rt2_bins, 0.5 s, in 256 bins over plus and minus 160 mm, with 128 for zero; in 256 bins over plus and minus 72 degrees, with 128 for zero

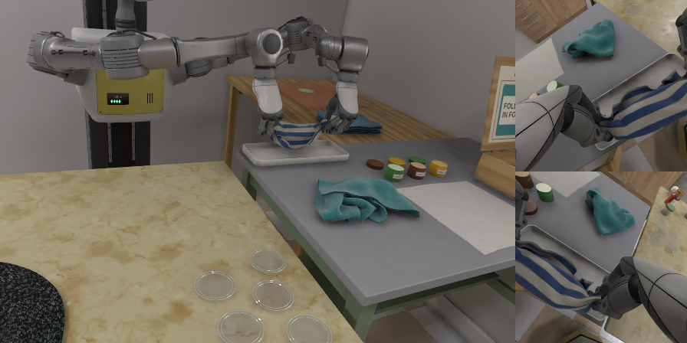R 548 275 882, -45 13 -89, 88 -9 -46, 0, tips 17 40 135, 25 53 135, 6 53 135, -11 52 132. L 569 482 879, -46 -4 -88, -88 9 46, 0, tips 16 -38 135, 26 -52 135, 7 -56 137, -11 -51 131. Base. Camera 1417 -285 1245, -76 48 -44, 48 87 13

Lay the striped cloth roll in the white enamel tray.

0 139 129 129 131 153 128 255 128 128 128 128 128 128 128 128 128 128 128 128 138 125 131 131 156 129 255 128 128 128 128 128 128 128 128 128 128 128 128 128 128 128
